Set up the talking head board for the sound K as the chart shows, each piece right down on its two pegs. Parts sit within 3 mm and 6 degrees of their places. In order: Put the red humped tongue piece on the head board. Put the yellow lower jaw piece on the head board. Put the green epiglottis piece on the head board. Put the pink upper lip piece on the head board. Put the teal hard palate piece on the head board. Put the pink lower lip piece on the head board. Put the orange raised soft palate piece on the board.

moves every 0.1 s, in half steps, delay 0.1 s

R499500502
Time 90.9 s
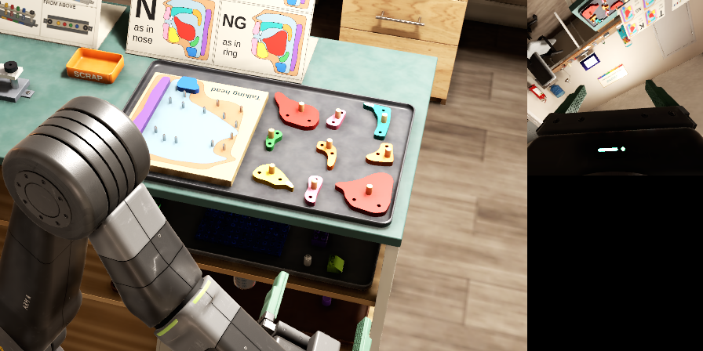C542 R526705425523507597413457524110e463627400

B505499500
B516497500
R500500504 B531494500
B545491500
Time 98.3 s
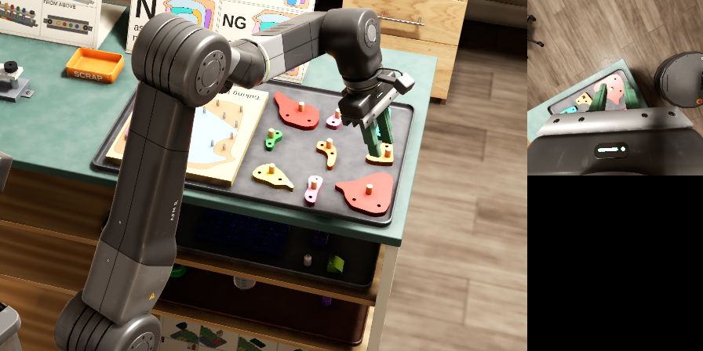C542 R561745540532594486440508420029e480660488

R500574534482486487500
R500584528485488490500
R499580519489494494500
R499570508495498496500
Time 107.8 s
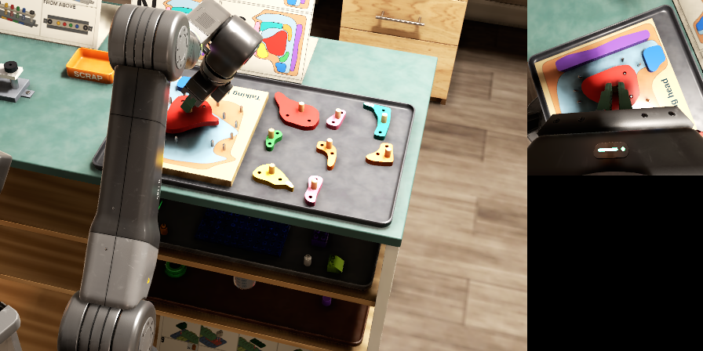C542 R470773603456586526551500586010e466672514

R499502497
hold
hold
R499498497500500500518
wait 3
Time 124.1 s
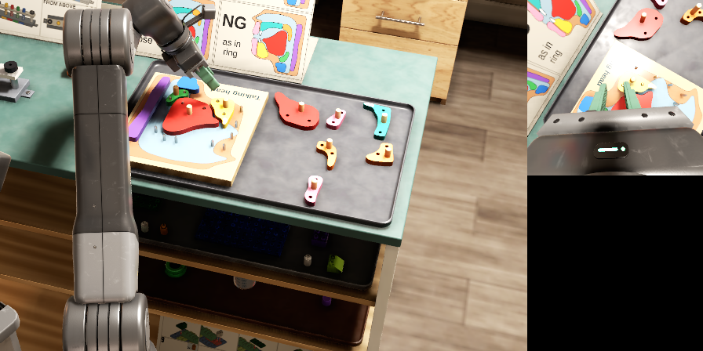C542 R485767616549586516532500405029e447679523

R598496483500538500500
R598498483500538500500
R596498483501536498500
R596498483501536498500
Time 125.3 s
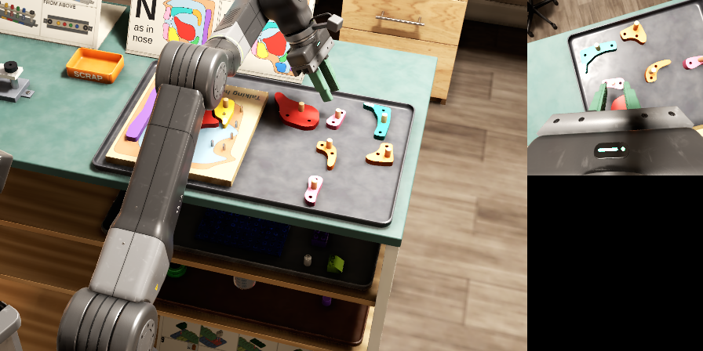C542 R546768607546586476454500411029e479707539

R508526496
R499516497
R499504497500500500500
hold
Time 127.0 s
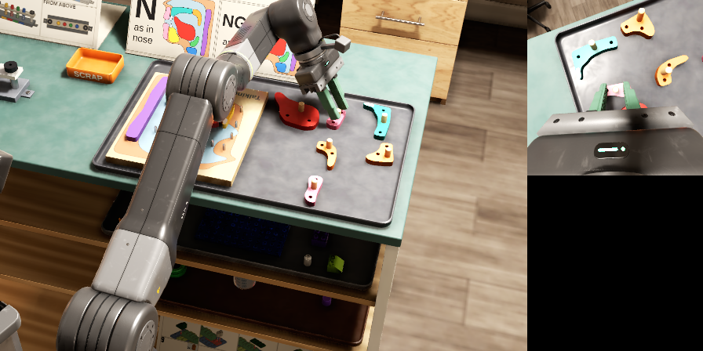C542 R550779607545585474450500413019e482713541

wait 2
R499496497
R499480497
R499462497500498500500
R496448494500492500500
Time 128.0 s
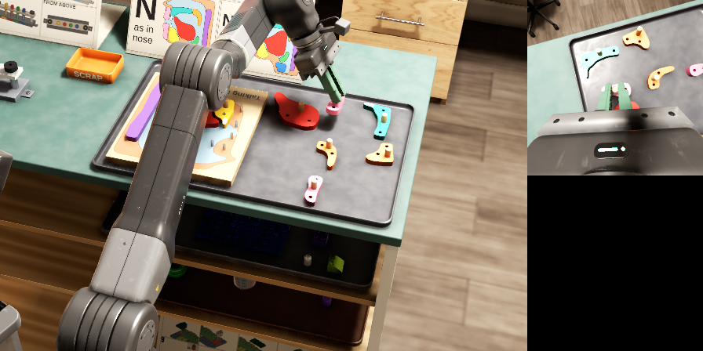C542 R548768606548585479461500408010e479703537

R478492490500464500500
R478496490502462501500
R478496490502462501500
R478498490500462500500
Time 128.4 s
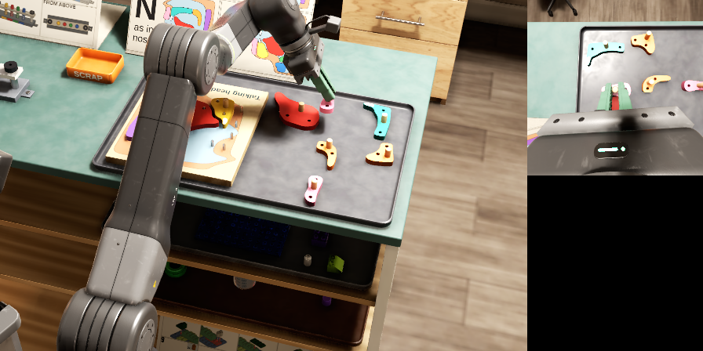C542 R543766604552585493488500401010e475689529

R478500492500462500500
R478498492500462500500
R476496489499464502500
R476498489499464502500
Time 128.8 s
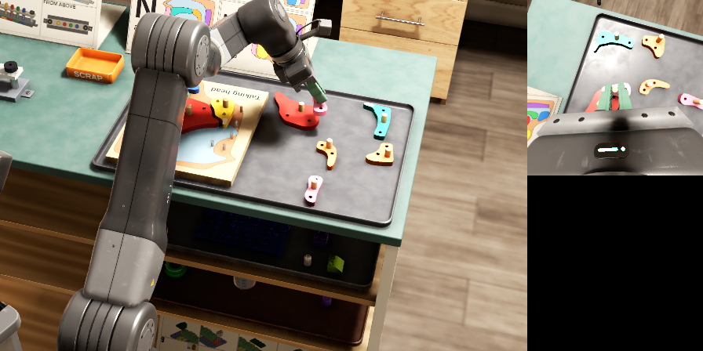C542 R539766603552585508516500401010e472680521

R476498489502462501500
R478498490502462501500
R478498490500462500500
R476498491500462500500
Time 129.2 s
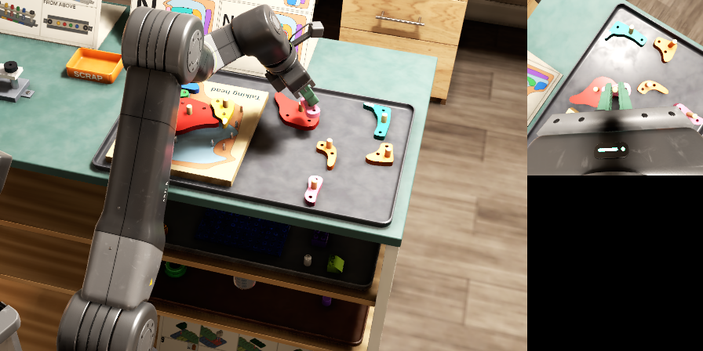C542 R533766601547585522543500410010e470674514

R476498491500464500500
R476498489499464502500
R476498489499462502500
R476498489500462500500
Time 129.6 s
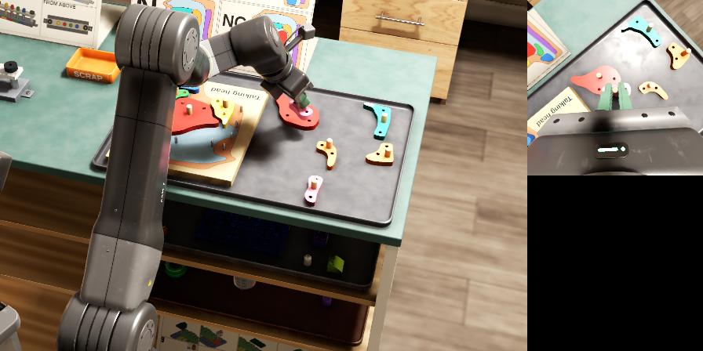C542 R528766599539585534566499425010e469669509

R476498489500462500500
R476498491500462500500
R474498488500462500500
R474498488500462500500
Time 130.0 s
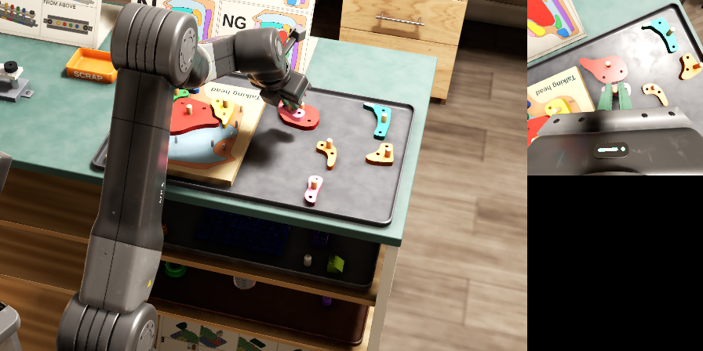C542 R523766597528585544585499447010e469666504

R474496488499462502500
R474498488499462502500
R476500489500462500500
R474498488500462500500
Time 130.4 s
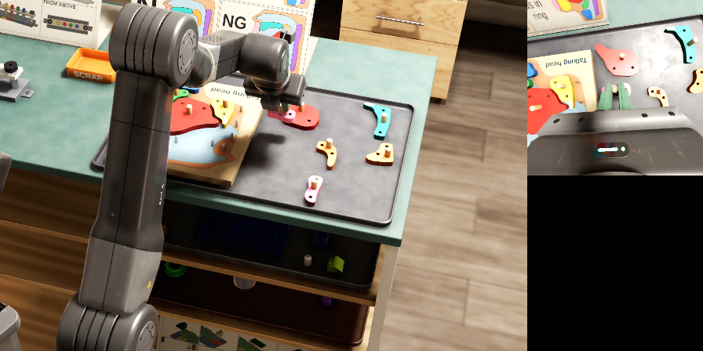C542 R518766595514586550596500473010e469664500

R474496488500462500500
R474498488500462500500
R475500486499462502500
R475498486499462502500
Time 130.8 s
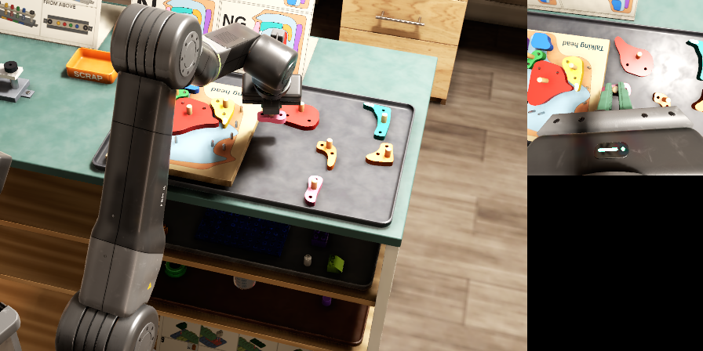C542 R512766593500585552600499500010e470663498

R474498488500462500500
R474498488500462500500
R475500486500462500500
R475498486500462500500
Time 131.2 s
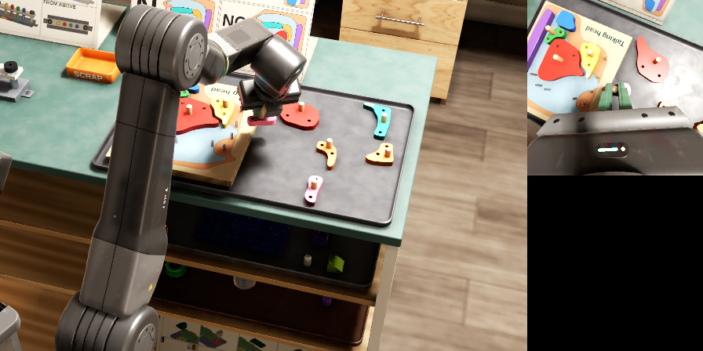C542 R507766591486586550596500528010e472663497

R475498486500462500500
R475498486500462500500
R475500486499464502500
R475498486499464502500
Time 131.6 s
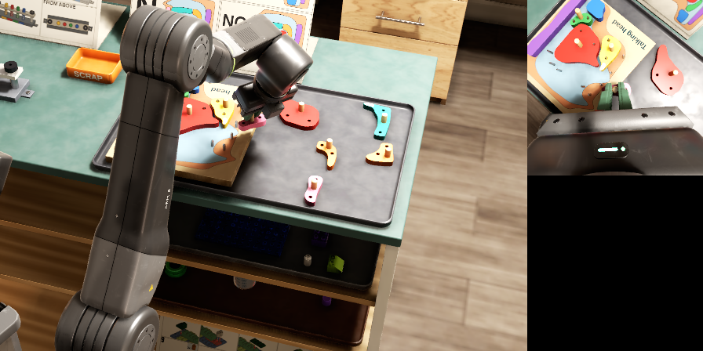C542 R502766588472586544584499554010e474663498

R475498486500462500500
R476498485500462500500
R476498485500462500500
R476498485500462500500
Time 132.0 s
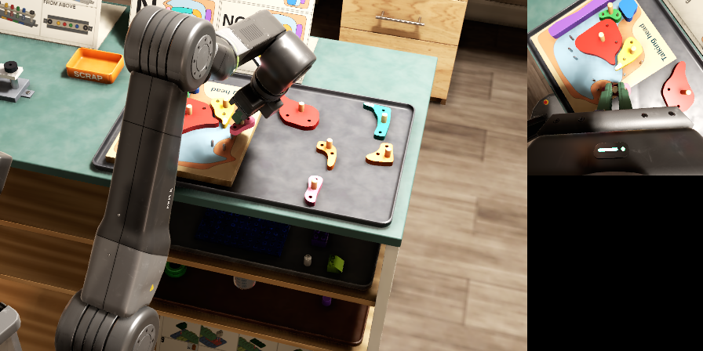C542 R496766586461586534566500575010e475665500

R477498487500464500500
R481500489500470500500
R485502490500476500500
R489508494499484502500
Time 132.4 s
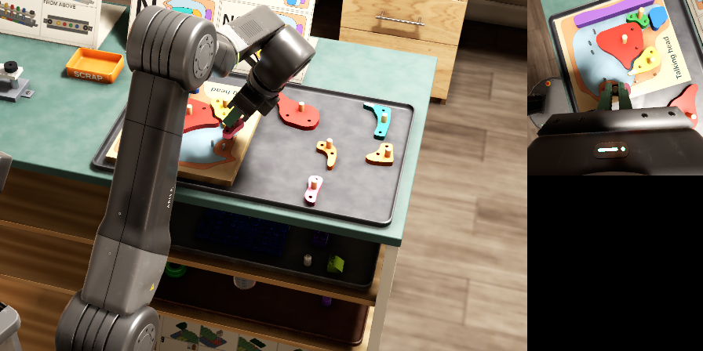C542 R492766583454586523544500590010e475666503

R493514495499490502500
R497512497
hold
hold
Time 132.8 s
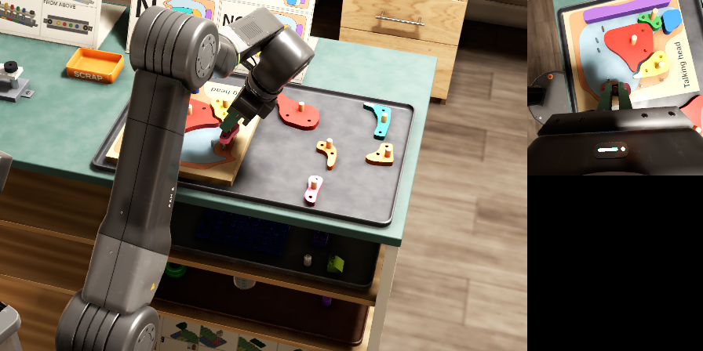C542 R490768582451585518536500593010e475668505

hold
R501504498502500501500
R500510500501500503500
R500512500
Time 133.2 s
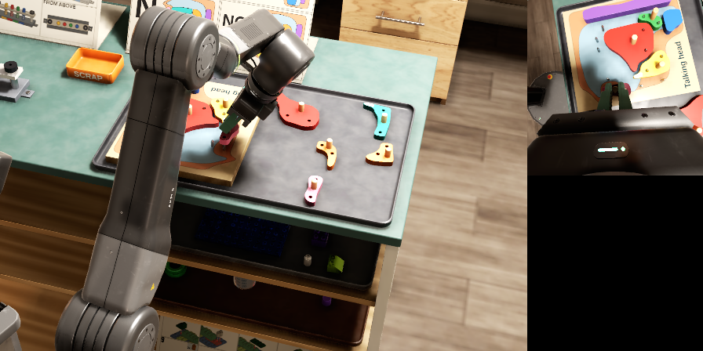C542 R490769582451585519536500593010e476668505

R501512498
R499512497
R499514497
R499514497
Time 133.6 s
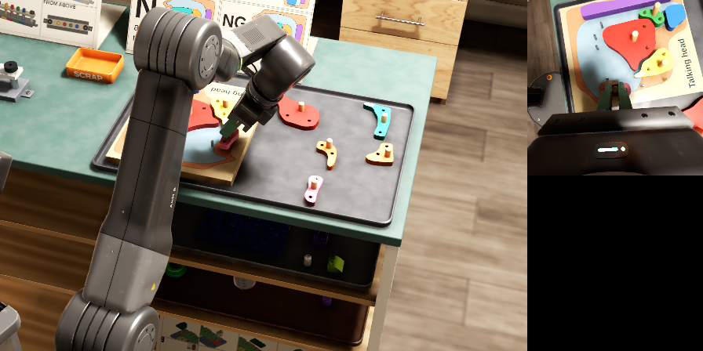C542 R490772582450585519536500593010e477669506

R501510498
R501506498
hold
hold
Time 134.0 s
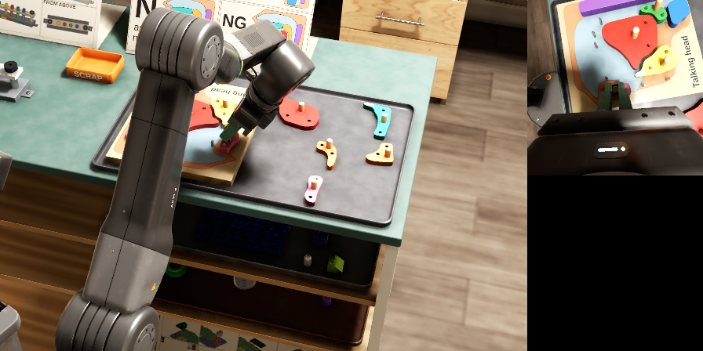C542 R490774582450585519536500593010e477670507

R499500497500500500519
hold
hold
hold
hold
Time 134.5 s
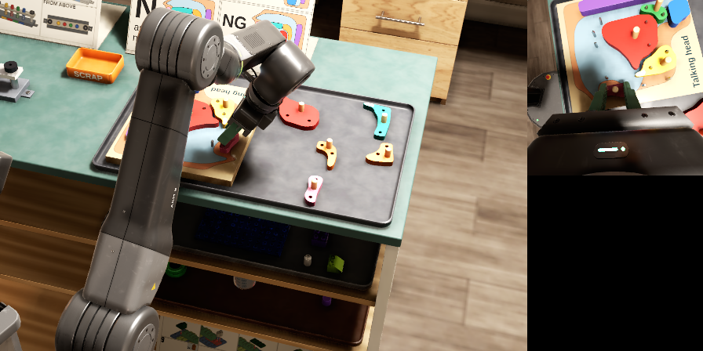C542 R490774582450585519536500593029e477670507

hold
R501494498
R506482500500502500500
R518470504500508500500
R541472509500516500500
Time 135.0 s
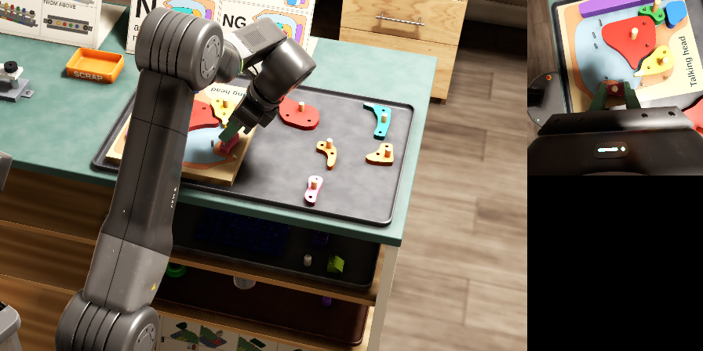C542 R491772583451585520537500593029e477670507

R565480516502524501500
R583492523500532500500
R595496525500536500500
R599498527501538498500
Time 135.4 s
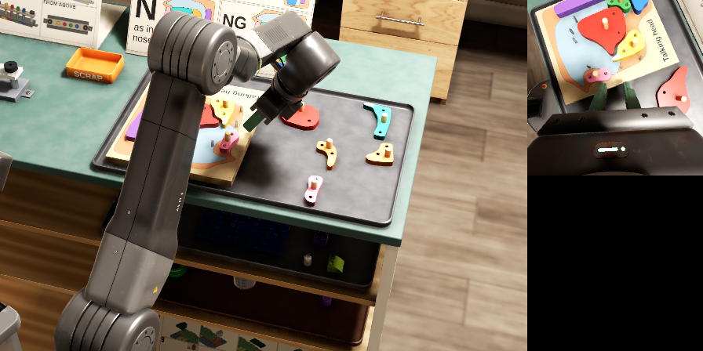C542 R506769587455585529555501584029e482671506

R601498527501538498500
R601500527501538498500
R601500527501538498500
R599498527500538500500
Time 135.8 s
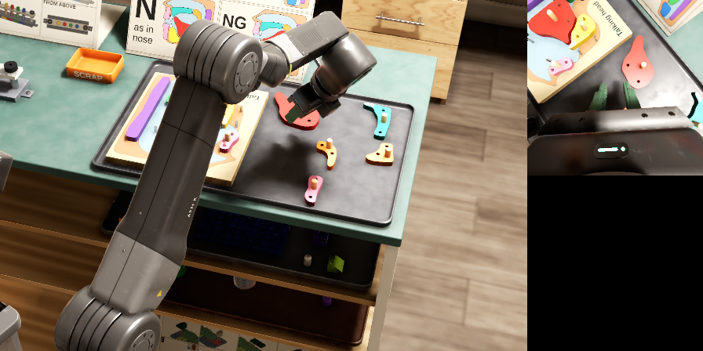C542 R528769593466585540576500565029e490676508

R599498527500538500500
R602498525501538498500
R602498525501538498500
R602498525501538498500
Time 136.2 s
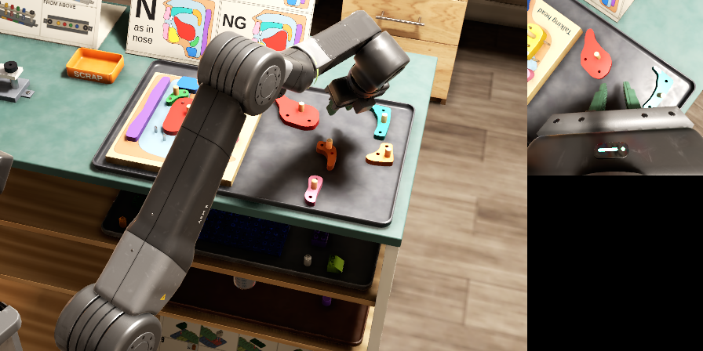C542 R550769599478585548591501541029e499683511

R597500526501536498500
R581502522501532498500
R562508517501526498500
R535516509
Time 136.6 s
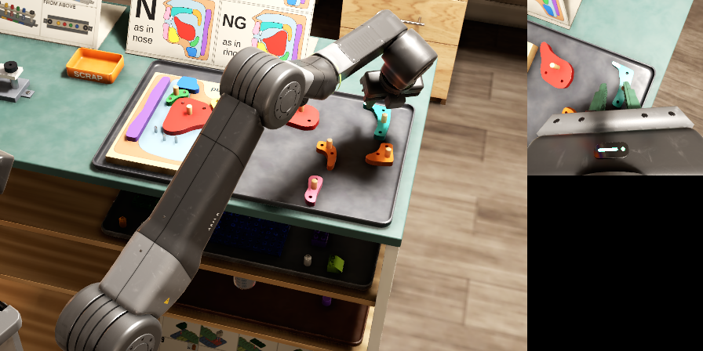C542 R570769604491585551599500517029e506692514

R512524502500504500500
R500516500
R498504499
hold
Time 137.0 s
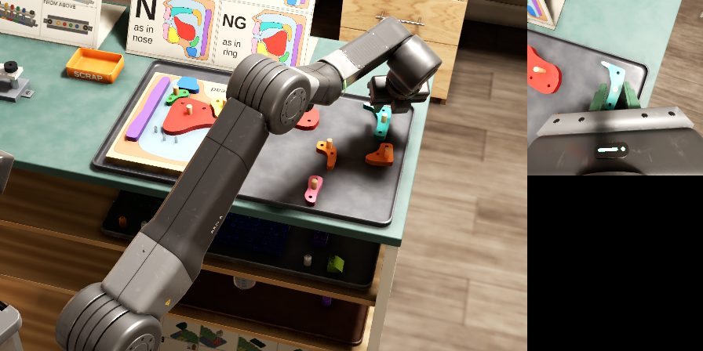C542 R573774605493585552599500513029e509696516

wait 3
R496498499
hold
hold
R498498499
hold
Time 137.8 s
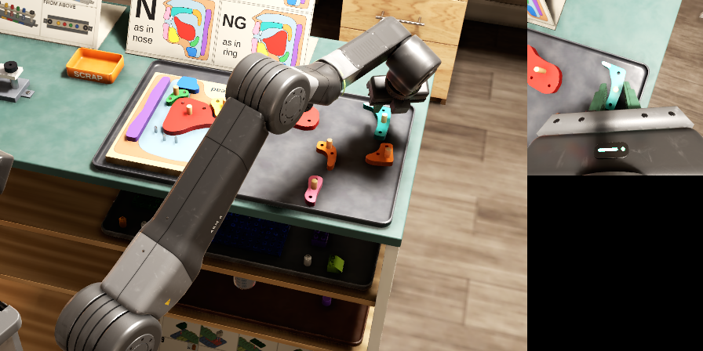C542 R573773605493585552599500513029e509696516

R498500499
R498514499
R498526499
R498526499
R498518499
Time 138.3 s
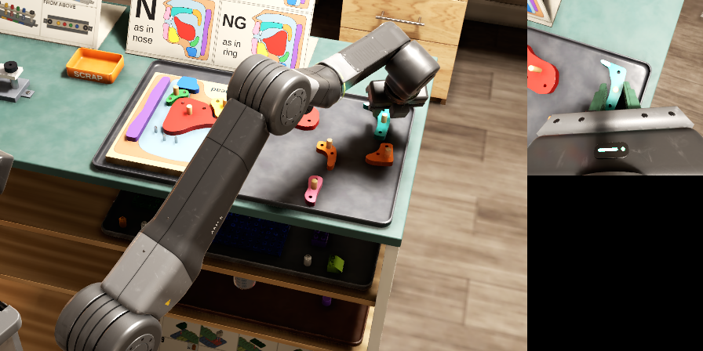C542 R572777605493585552599500513029e509697517

R499510497
hold
hold
hold
R498498499500500500470
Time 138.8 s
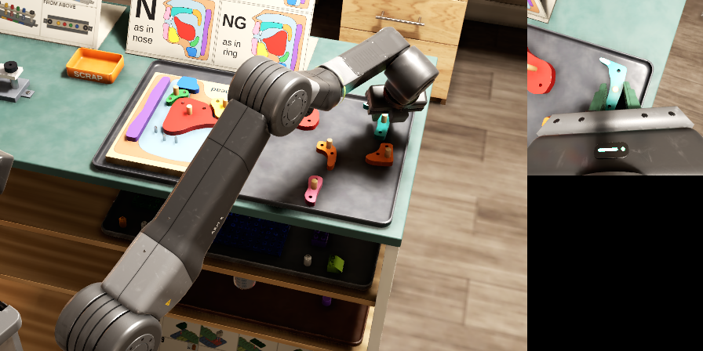C542 R572779605493585552599500513029e509698517

hold
hold
hold
hold
hold
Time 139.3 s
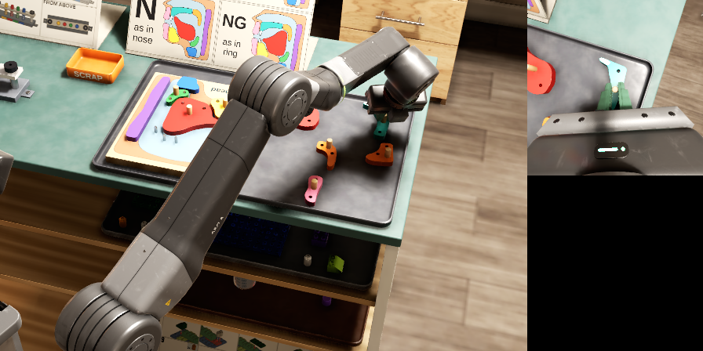C542 R572779605493585552599500513010e509698517

R498488499
R498470499
R493450497501504498500
R481438495501508498500
R459438489500516500500
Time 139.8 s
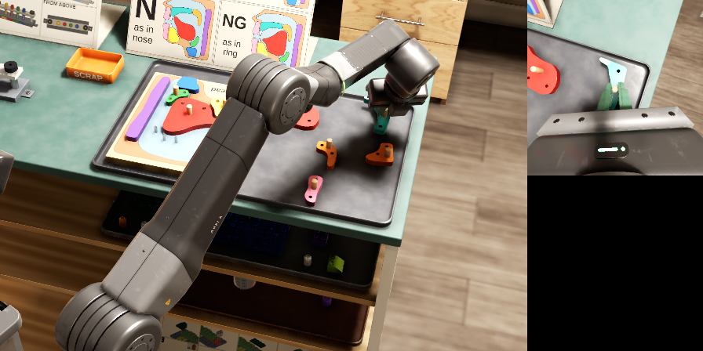C542 R572774605494585552599500512010e508695516

R437450485500526500500
R423464482500534500500
R418478480500536500500
R416488479500536500500
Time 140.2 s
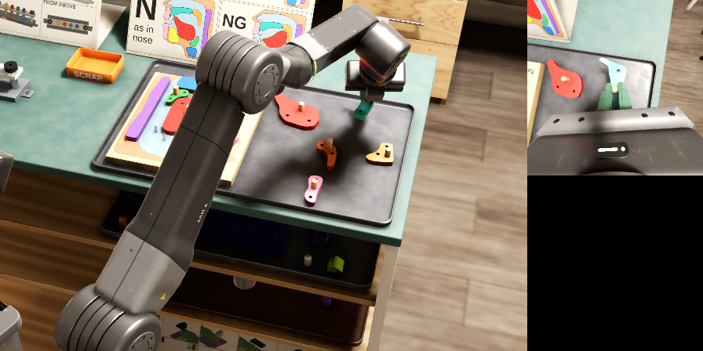C542 R560763602503585553600500494010e496680510

R416494479500536500500
R416496479500538500500
R417498477500538500500
R417498477500536500500
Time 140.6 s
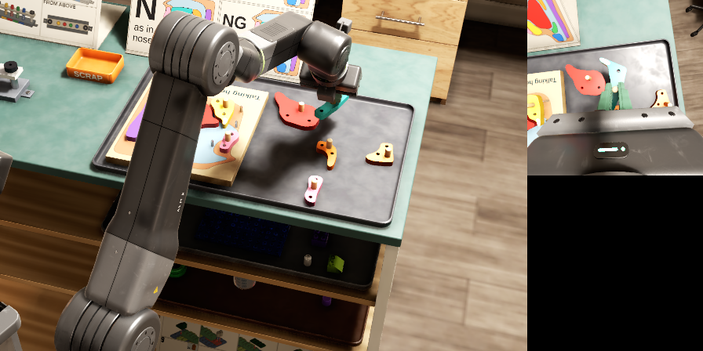C542 R542762598517585550594500467010e480669504

R417500477500536500500
R416500479499538502500
R416500479499538502500
R417498477500538500500
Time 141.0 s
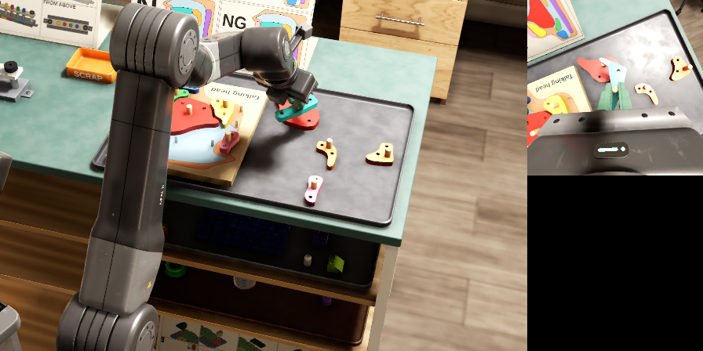C542 R524762594530585543582500443010e468663500

R416498475500538500500
R417498477502538501500
R417500477502538501500
R417500477500538500500
